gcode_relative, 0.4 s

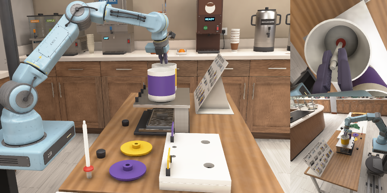R 595 350 290, 14 40 -90, 95 -31 1, 10. Base. Camera 693 -954 477, -14 95 -26, 99 14 -3

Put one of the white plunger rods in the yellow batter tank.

G91 G1 X0.0 Y0.0 Z0.0 A0.2 B-0.1 C0.0 S25.6
